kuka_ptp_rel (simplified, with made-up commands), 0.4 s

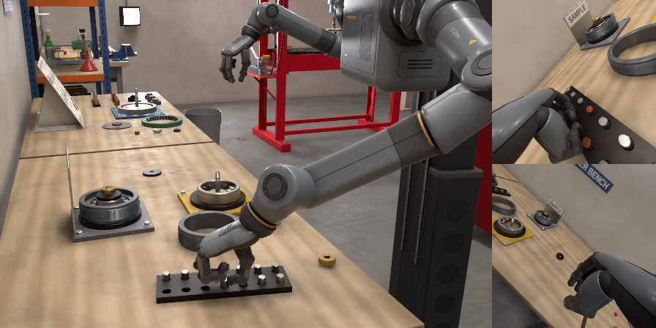R joints -35 48 45 134 79 -79 -15, 356 -467 267, 0 -1 -100, 95 33 0, 17, tips 17 30 124, 25 63 125, 6 63 125, -13 40 67. L joints 2 75 -42 105 36 -24 36, 494 375 20, 0 -1 -100, -97 24 -1, 5, tips 17 -31 108, 25 -61 109, 6 -44 75, -13 -40 66. Torso joints 786. Camera 574 1158 492, -15 -94 -30, -99 15 0

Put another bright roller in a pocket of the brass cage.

L: PTP_REL {A1 0.03, A2 0.00, A3 -0.03, A4 -0.03, A5 0.05, A6 0.02, A7 -0.03}
L: GRIP(0.0)
L: SET_index({index_x -0.5, index_y 4.7, index_z 0.1})
